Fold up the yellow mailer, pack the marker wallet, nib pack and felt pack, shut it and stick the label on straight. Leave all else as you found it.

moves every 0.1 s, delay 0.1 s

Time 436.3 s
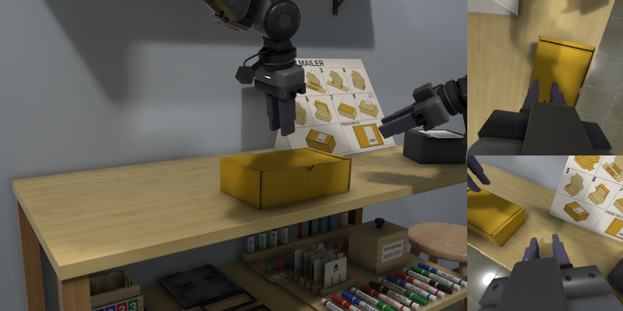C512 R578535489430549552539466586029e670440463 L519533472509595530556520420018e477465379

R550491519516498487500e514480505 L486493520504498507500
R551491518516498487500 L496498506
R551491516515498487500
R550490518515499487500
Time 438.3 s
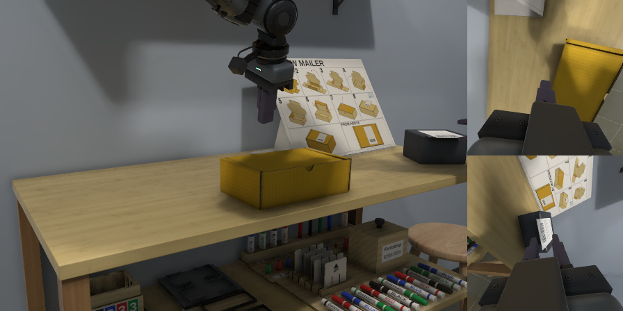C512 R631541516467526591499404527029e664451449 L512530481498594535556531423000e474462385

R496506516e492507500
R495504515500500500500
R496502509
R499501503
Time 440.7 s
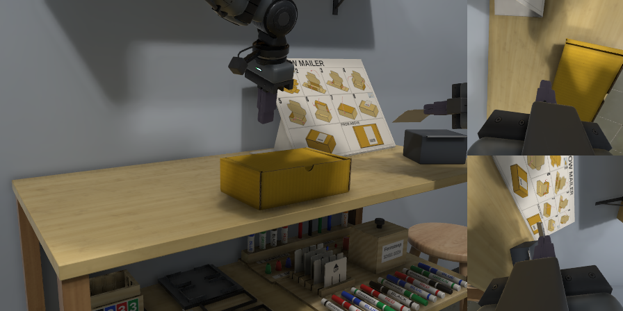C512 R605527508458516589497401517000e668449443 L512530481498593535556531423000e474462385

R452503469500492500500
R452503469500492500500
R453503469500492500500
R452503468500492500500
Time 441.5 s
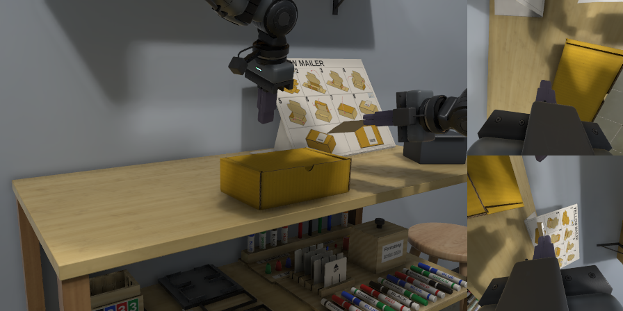C512 R562530480439517578493401516000e652461435 L512530481498593535556531423000e474462385

R453503469500492500500
R452504468500492500500
R452503469500492500500
R456502471499493500500
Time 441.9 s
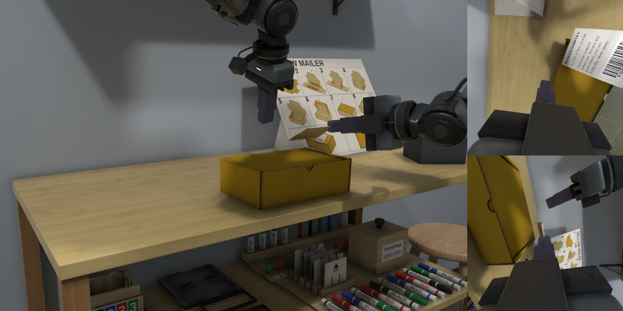C512 R541531466430516570491401514000e641466431 L512530481498593535556531423000e474462385

R474501482500496500500
R492501494
hold
hold
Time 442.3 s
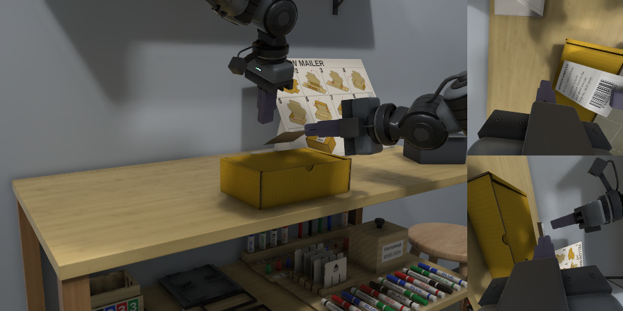C512 R531531459427516566491401514000e633468428 L512530481498593535556531423000e474462385

hold
hold
R500508500 L505507498495501497500
R499515500 L510514495490502494500
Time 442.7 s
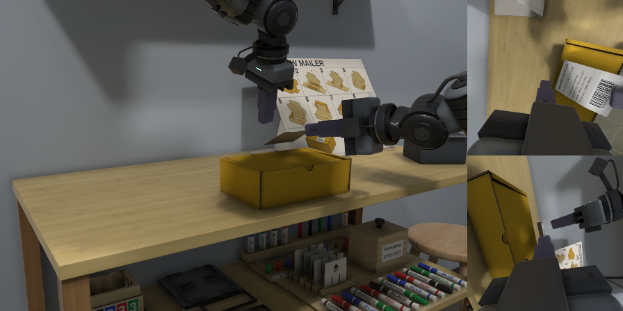C512 R531532460427516566491401514000e633468428 L512531481498594534556529422000e474462385

R499516500 L513516493489502493500
R500515499499500500500 L512515493489502493500
R500513498498500499500 L512515493488503493500
R501511499 L512515494489503493500
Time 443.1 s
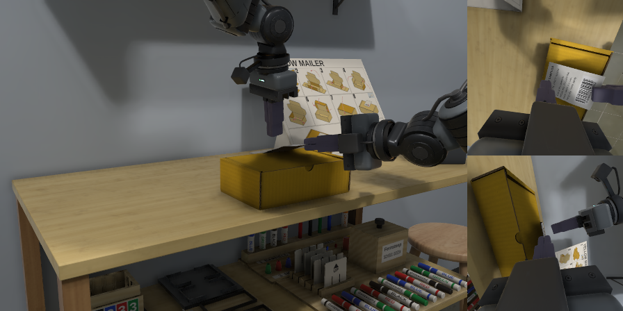C512 R531539459427517566491402515000e628469426 L518538478510598518555510417000e484465390

R501506499 L508513497494501496500
R500502499 L502513498498500499500
L499513499
L499511501
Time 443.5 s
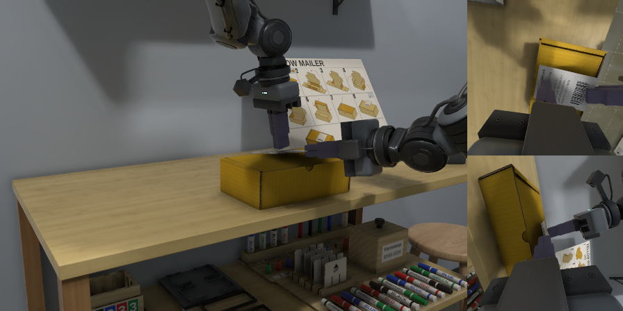C512 R531541459427518566490402516000e626469425 L520544476515598509554500416000e489464395

L499506501
L500503500
hold
hold
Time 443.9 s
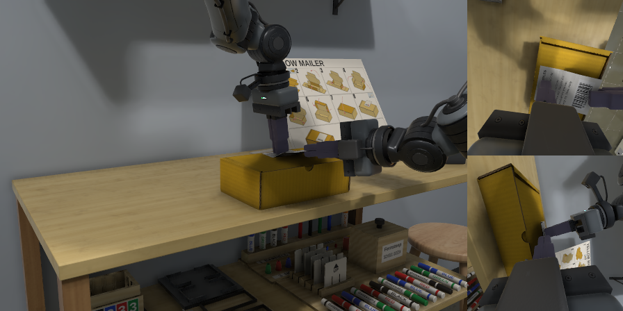C512 R531541459427518566490402516000e626469425 L520546477515598510554500416000e488464396

hold
R501500499500500500513
hold
hold
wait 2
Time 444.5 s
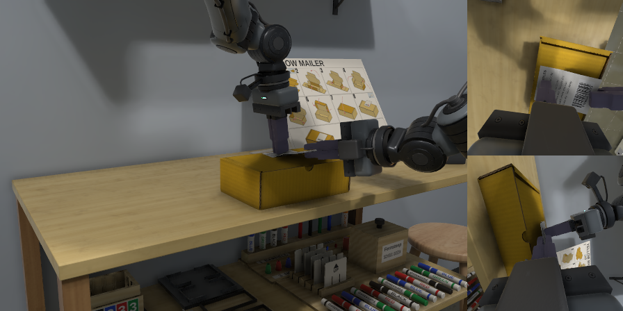C512 R531541459427518566490402516011e626469425 L520546477515598510554500416000e488464396

hold
R502500499
R511497491
R521494482500500500540e518496497 L501501499500500500528
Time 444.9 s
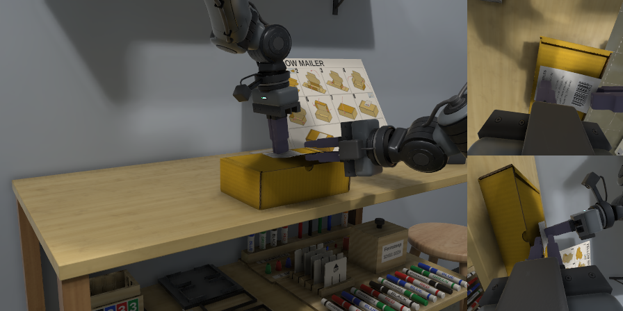C512 R531541459427518566490402516013e626469425 L520546477515598510554500416000e488464396

R530492480500500500540e525494498 L503494495
R534489485500500500540e530491499 L507488488
R538486494500500500540 L513490479
R539484503500500500533 L519498472
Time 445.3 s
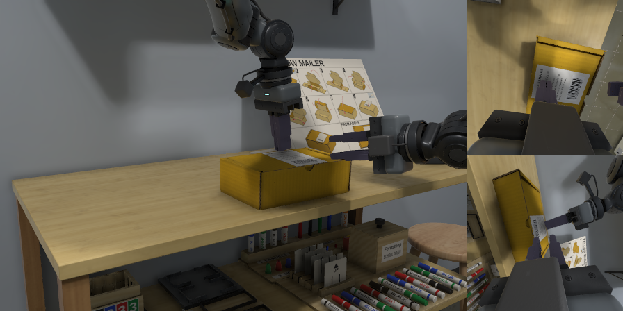C512 R543538451427519566489402516027e637466424 L522543474515598510554500416008e489465393

R539483507 L516504477
R536484507 L509508486
R522490505 L503511494
L500512498
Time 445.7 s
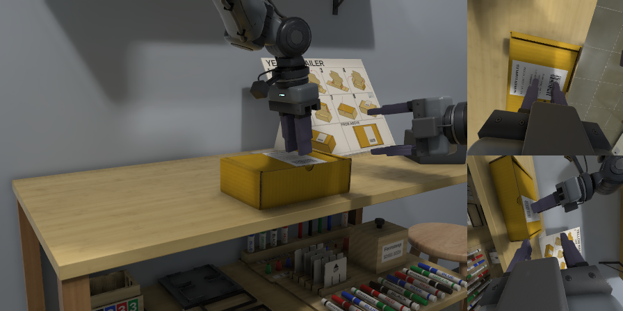C512 R561530453427519566489402516060e654460428 L528544465515598510554500416028e490467384

L499508500502500502500
L499505500505499503500
L499505500506499503500
L499504499505499503500
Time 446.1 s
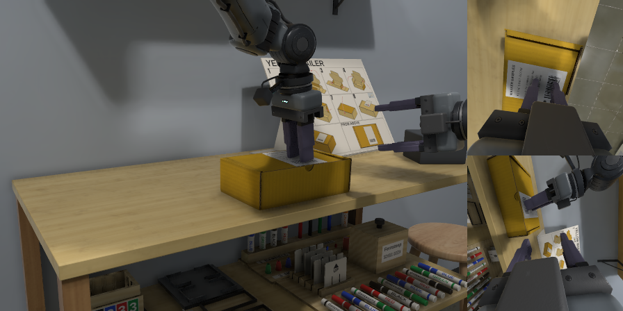C512 R562530453427519566489402516060e655459429 L528546464512598514554505416028e487467383

L499505499503499502500
hold
hold
L499486499504499503500
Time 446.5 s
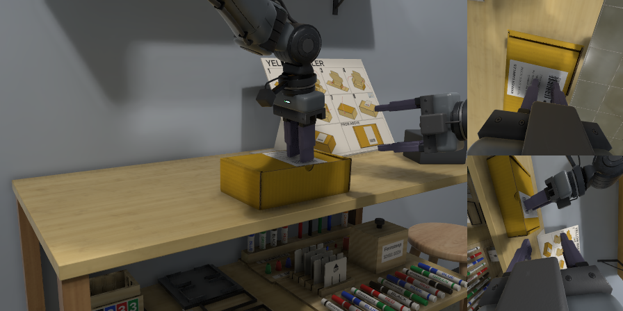C512 R562530453427519566489402516060e655459429 L528546464510598518555510417028e485467381

L496468497508498506532
L488464489511498507500
L480470481512498507500
L474476476511498507500
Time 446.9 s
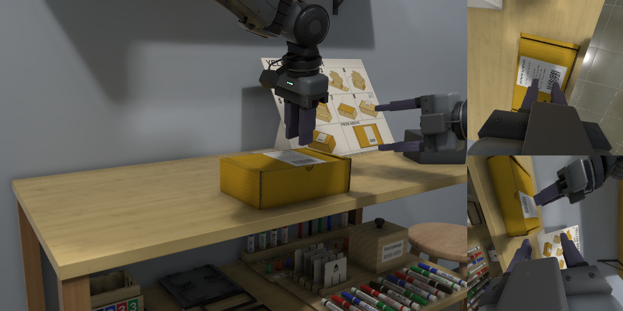C512 R562530454427519566489402516060e655459429 L526535462502596528555522420028e477465375

L472480474510498506500
L473483475510498506500
L475485476509498506500
L482490483506498504500
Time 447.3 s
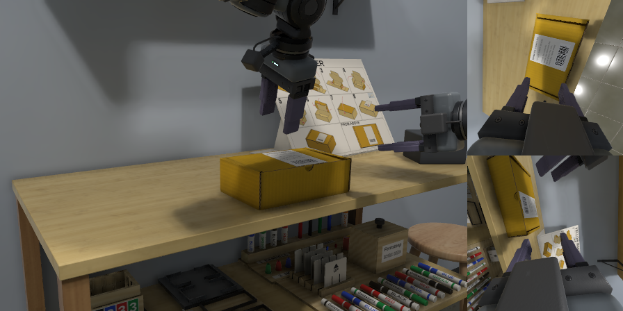C512 R562530453427519566489402516060e655459429 L515526451492590543555540427060e454452369

L492496492
hold
L501501500
hold
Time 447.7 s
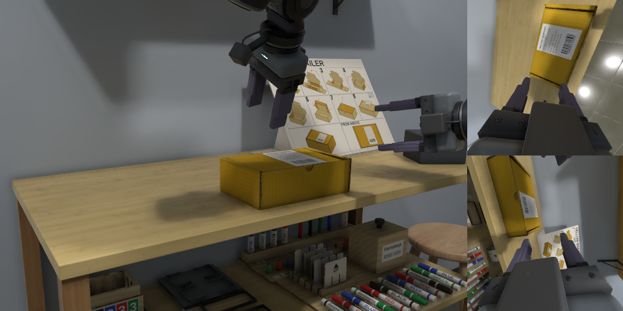C512 R562530453427519566489402516060e655459429 L510523446488587548554546430060e446445371

L500500500501500500500
hold
L500500500500500500500
hold
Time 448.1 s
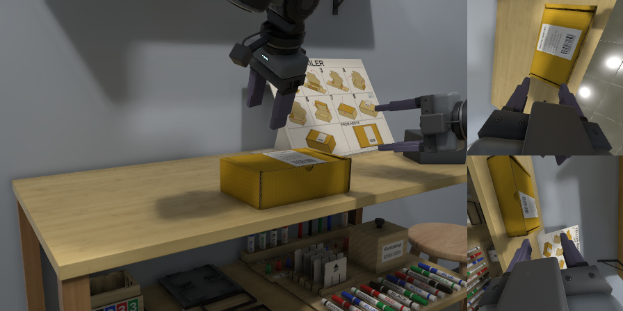C512 R562530453427519566489402516060e655459429 L510523446488587548554547430060e446444372

hold
hold
hold
hold
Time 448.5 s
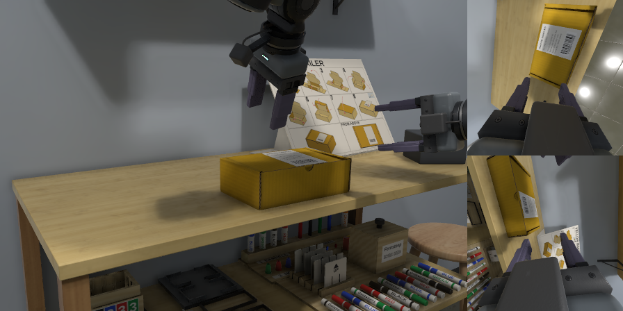C512 R562530453427519566489402516060e655459429 L510523446488587548554546430060e446445372

hold
hold
hold
hold
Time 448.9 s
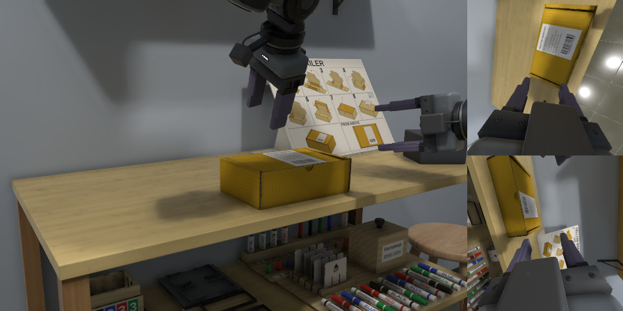C512 R562530453427519566489402516060e655459429 L510523446488587548554546430060e446445372

done
